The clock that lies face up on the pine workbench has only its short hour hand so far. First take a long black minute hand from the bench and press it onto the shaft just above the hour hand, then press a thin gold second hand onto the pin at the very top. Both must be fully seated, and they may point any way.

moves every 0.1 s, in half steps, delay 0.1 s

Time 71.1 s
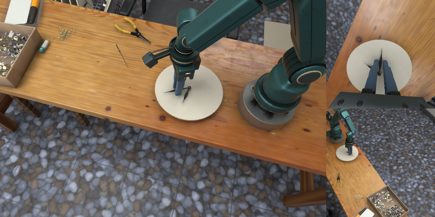C563 R513639338500600500478500598013

R500500500500500500494
hold
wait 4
R500494500
R500486500
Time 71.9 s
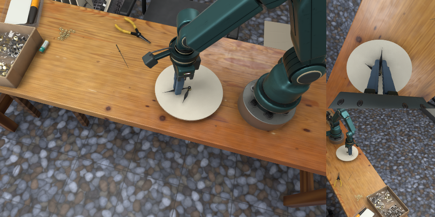C563 R513639338500600500478500598007

R500470500500500506500
R499456499497500511500
R499448499496500514500
R500450500496500514500
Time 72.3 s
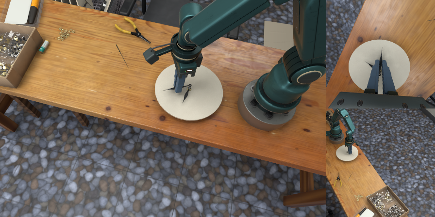C563 R513635337497600500478500598007

R500464500
hold
hold
hold
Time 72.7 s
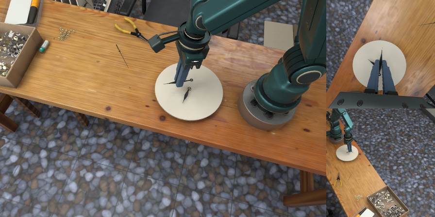C563 R513629337491600498478500598007

hold
R500520500
R500538500
R503546500
R503542500
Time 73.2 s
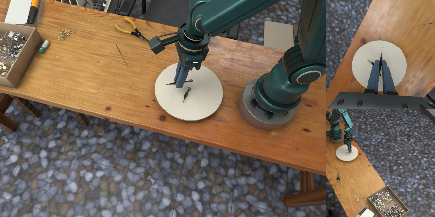C563 R513631337491600498478500598007

R500532500
R500522500
R500512500
R500506500
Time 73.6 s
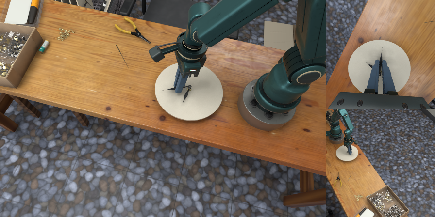C563 R513637337491600498478500598007

hold
hold
hold
R500502500
R500504500
